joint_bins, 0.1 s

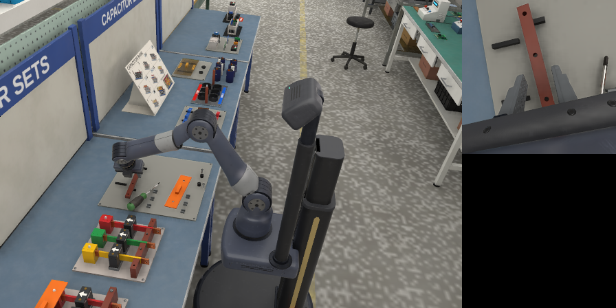R joints -2 43 70 -32 70 101, 588 -92 851, 2 -51 -86, -100 -6 2, 38. Torso joints 361. Base. Camera 87 1188 1945, 6 -81 -58, -99 -13 8

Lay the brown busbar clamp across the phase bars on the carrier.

128 129 130 127 126 130 88 128 128 128 128
